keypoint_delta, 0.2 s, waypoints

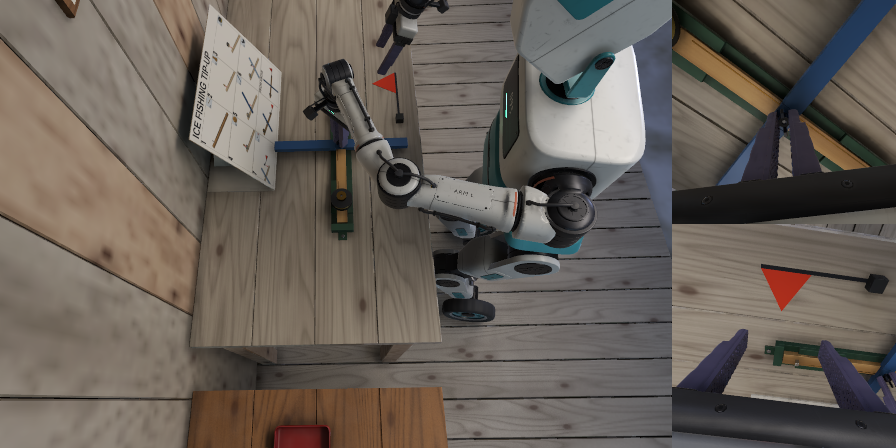R 95 951 908, -34 94 0, 0 0 -100, 89. L -27 1023 679, 0 100 0, -73 0 69, 13. Base. Camera 1074, -4 92 38, 100 4 0

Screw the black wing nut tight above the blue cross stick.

R500500500 L500502500517499496483499504
